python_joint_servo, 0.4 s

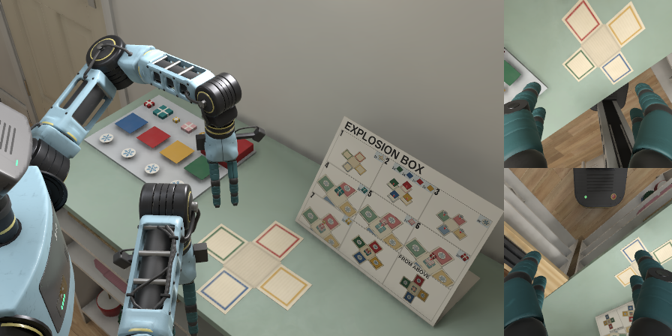R joints 128 40 -91 117 126 -98 -11, 333 -102 295, 0 0 -100, 0 100 0, 112, tips 19 -66 131, 19 66 131, -19 66 131, -19 -66 131. L joints 125 51 -105 104 -66 97 -38, 441 213 254, 0 0 -100, 0 -100 0, 112, tips 19 66 131, 19 -66 131, -19 -66 131, -19 66 131. Torso joints 632. Base. Camera 366 -683 1121, 11 72 -68, 99 -15 0
right.servo_j([2.226, 0.702, -1.581, 2.039, 2.207, -1.705, -0.192])
right.gripper.move(0.112)
right.move_thumb(0.019, -0.066, 0.131)
right.move_index(0.019, 0.066, 0.131)
right.move_middle(-0.019, 0.066, 0.131)
right.move_ring(-0.019, -0.066, 0.131)
left.servo_j([2.187, 0.891, -1.836, 1.818, -1.150, 1.695, -0.669])
left.gripper.move(0.112)
left.move_thumb(0.019, 0.066, 0.131)
left.move_index(0.019, -0.066, 0.131)
left.move_middle(-0.019, -0.066, 0.131)
left.move_ring(-0.019, 0.066, 0.131)
torso.move(0.632)
base.move(0.000, 0.000, 0.000)

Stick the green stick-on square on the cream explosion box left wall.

left.servo_j([2.165, 1.051, -1.882, 1.889, -1.233, 1.682, -0.646])
left.gripper.move(0.089)
left.move_thumb(0.019, 0.051, 0.131)
left.move_index(0.019, -0.051, 0.131)
left.move_middle(-0.019, -0.051, 0.131)
left.move_ring(-0.019, 0.051, 0.131)
